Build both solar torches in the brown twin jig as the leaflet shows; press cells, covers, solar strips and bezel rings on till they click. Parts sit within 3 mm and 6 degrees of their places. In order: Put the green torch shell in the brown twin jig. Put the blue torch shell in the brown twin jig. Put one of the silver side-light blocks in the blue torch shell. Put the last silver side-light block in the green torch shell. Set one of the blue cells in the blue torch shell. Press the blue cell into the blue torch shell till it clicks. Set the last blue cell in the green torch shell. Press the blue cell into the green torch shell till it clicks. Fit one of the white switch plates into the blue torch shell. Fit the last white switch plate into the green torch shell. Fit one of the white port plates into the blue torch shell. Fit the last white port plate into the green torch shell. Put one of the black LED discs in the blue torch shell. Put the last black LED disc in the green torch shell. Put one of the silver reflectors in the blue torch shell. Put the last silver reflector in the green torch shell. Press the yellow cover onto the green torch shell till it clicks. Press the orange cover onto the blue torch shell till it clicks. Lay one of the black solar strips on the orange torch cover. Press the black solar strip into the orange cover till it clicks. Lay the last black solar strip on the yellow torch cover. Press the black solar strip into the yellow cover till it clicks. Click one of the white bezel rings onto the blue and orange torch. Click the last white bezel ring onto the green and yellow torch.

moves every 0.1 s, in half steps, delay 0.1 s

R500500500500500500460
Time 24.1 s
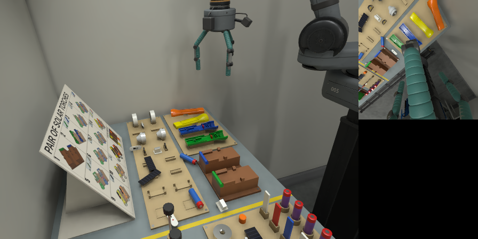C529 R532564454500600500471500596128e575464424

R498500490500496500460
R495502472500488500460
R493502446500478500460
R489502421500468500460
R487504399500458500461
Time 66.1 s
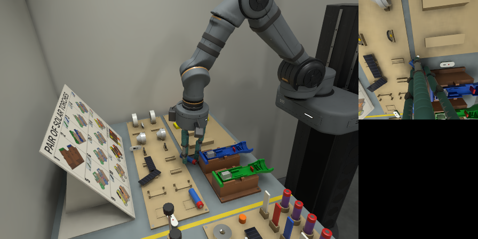C529 R502626413492599506561500579031e545507416

hold
hold
hold
hold
R502494500
R500486500
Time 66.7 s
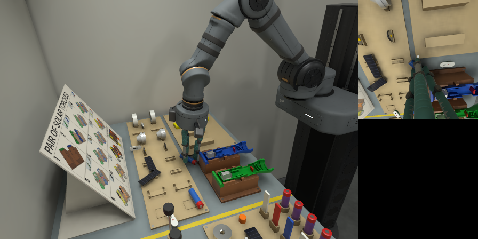C529 R502626413492599506561500579028e545507416

R500470500
R500452500
R504438499500496500500
R508432499500492498500
R522442496499480496500
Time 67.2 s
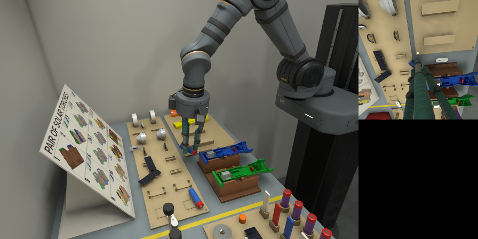C529 R502614413491599506559500581028e551502417

R535460492499466496500
R549478488499454494500
R559488486501446492500
R563494486501440492500
R564496485498440490500
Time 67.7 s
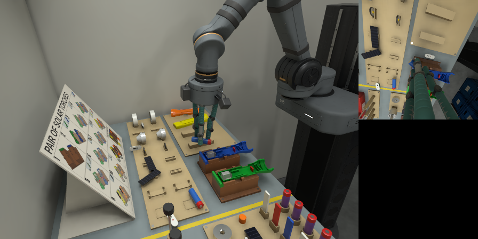C529 R514606410494600503523499597028e562495420

R563498488498442490500
R557502489499448492500
R543512491499460494500
R529522493499472496500
R516524497501484496500
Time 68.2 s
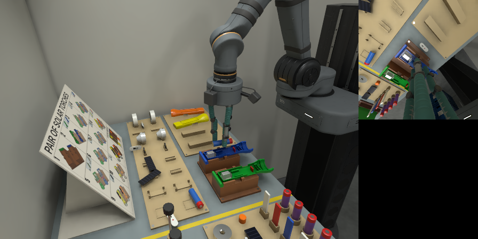C529 R529607407500600500476500597028e569493421

R504520499
R500510500500500500500
R500504500
hold
hold
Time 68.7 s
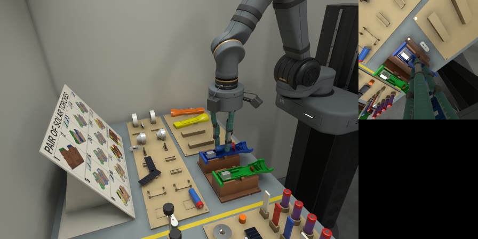C529 R530611406501600501472500596028e567493420

hold
R500502500498500502500
R498504498
R498508500
R498508500500500502500
R500508500
